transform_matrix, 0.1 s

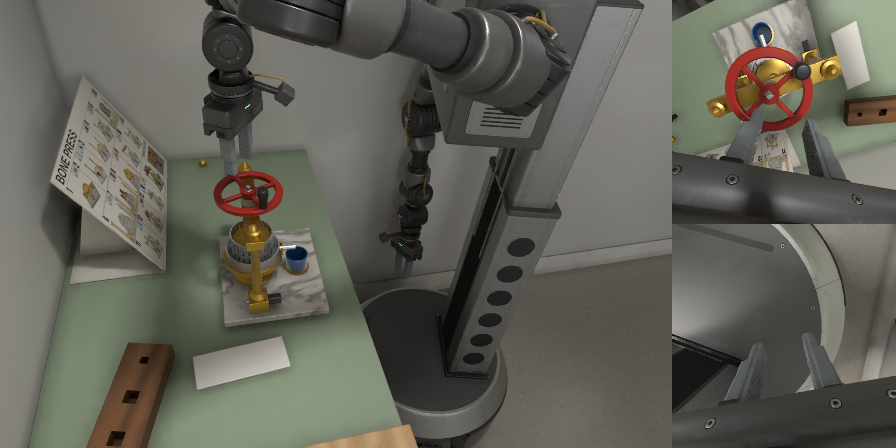R 82 -173 398, 3 23 -97, 47 -86 -19, 40. L 491 238 1081, 0 0 -100, 31 95 0, 42. Base. Camera 326 942 1572, -1 -75 -66, -100 -4 6
right matrix: 0.880 0.473 0.031 0.082 0.454 -0.860 0.235 -0.173 0.138 -0.193 -0.972 0.398; gripper: 0.040
left matrix: -0.949 0.315 -0.002 0.491 0.315 0.949 0.004 0.238 0.003 0.003 -1.000 1.081; gripper: 0.042
base: 0.000 0.000 0.000

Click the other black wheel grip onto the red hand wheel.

right matrix: 0.881 0.473 0.030 0.082 0.454 -0.860 0.235 -0.174 0.137 -0.193 -0.971 0.397
left matrix: -0.805 0.593 0.000 0.536 0.593 0.805 0.003 0.211 0.002 0.002 -1.000 1.065
